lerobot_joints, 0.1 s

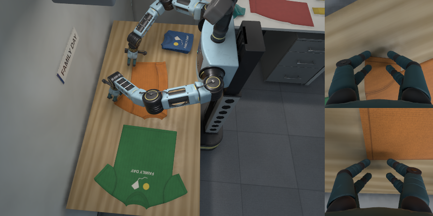R joints 87 37 -111 89 77 -60 -33, 541 -170 825, 20 0 -98, -3 100 0, 35, tips 19 -26 131, 19 25 131, -19 25 131, -19 -25 131. L joints 83 19 -106 62 -93 59 -68, 607 102 828, 19 -9 -98, -41 -91 0, 34, tips 19 25 131, 19 -25 131, -19 -25 131, -19 25 131. Torso joints 699. Base. Camera 268 767 2039, 3 -44 -90, -100 -6 0
{"right_j1.pos": 86.7, "right_j2.pos": 36.6, "right_j3.pos": -111.2, "right_j4.pos": 89.0, "right_j5.pos": 76.8, "right_j6.pos": -60.1, "right_j7.pos": -33.5, "right_grip.pos": 31, "right_thumb_x.pos": 18.6, "right_thumb_y.pos": -25.7, "right_thumb_z.pos": 131.2, "right_index_x.pos": 18.6, "right_index_y.pos": 25.1, "right_index_z.pos": 131.3, "right_middle_x.pos": -18.6, "right_middle_y.pos": 25.1, "right_middle_z.pos": 130.9, "right_ring_x.pos": -18.6, "right_ring_y.pos": -25.2, "right_ring_z.pos": 131.1, "left_j1.pos": 82.7, "left_j2.pos": 19.1, "left_j3.pos": -106.1, "left_j4.pos": 62.4, "left_j5.pos": -92.5, "left_j6.pos": 58.9, "left_j7.pos": -68.5, "left_grip.pos": 31, "left_thumb_x.pos": 18.9, "left_thumb_y.pos": 25.5, "left_thumb_z.pos": 130.8, "left_index_x.pos": 18.6, "left_index_y.pos": -25.0, "left_index_z.pos": 131.2, "left_middle_x.pos": -18.6, "left_middle_y.pos": -25.0, "left_middle_z.pos": 131.4, "left_ring_x.pos": -18.6, "left_ring_y.pos": 24.9, "left_ring_z.pos": 131.2, "t1.pos": 699.3, "forward.pos": 0.0, "left.pos": 0.0, "turn_left.pos": 0.0}

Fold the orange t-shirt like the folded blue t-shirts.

{"right_j1.pos": 84.9, "right_j2.pos": 34.3, "right_j3.pos": -110.9, "right_j4.pos": 84.7, "right_j5.pos": 78.3, "right_j6.pos": -59.8, "right_j7.pos": -35.8, "right_grip.pos": 31, "right_thumb_x.pos": 18.6, "right_thumb_y.pos": -25.8, "right_thumb_z.pos": 131.2, "right_index_x.pos": 18.6, "right_index_y.pos": 25.2, "right_index_z.pos": 131.3, "right_middle_x.pos": -18.6, "right_middle_y.pos": 25.2, "right_middle_z.pos": 130.8, "right_ring_x.pos": -18.6, "right_ring_y.pos": -25.3, "right_ring_z.pos": 131.1, "left_j1.pos": 80.5, "left_j2.pos": 16.0, "left_j3.pos": -105.2, "left_j4.pos": 55.4, "left_j5.pos": -90.0, "left_j6.pos": 59.8, "left_j7.pos": -77.4, "left_grip.pos": 31, "left_thumb_x.pos": 18.9, "left_thumb_y.pos": 25.3, "left_thumb_z.pos": 131.7, "left_index_x.pos": 18.6, "left_index_y.pos": -25.3, "left_index_z.pos": 131.3, "left_middle_x.pos": -18.6, "left_middle_y.pos": -25.4, "left_middle_z.pos": 131.4, "left_ring_x.pos": -18.6, "left_ring_y.pos": 25.3, "left_ring_z.pos": 131.3, "t1.pos": 699.3, "forward.pos": -0.1, "left.pos": 0.0, "turn_left.pos": 0.0}
